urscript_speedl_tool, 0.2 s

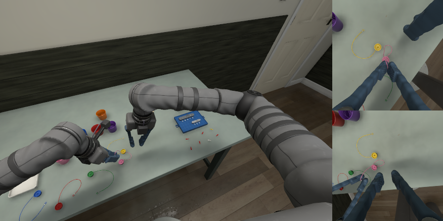R -123 521 318, -24 97 -4, 93 24 28, 20. L -215 557 269, 21 94 27, 78 0 -62, 0. Camera 648, 0 72 69, 100 0 0

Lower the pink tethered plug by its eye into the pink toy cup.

speedl(in_tool([-0.065, 0.231, -0.091, -0.30, -0.11, -1.34]), a=5) # right
rq_move(214) # right
speedl(in_tool([0.106, -0.007, -0.154, -0.05, -0.84, 0.14]), a=5) # left
rq_move(255) # left
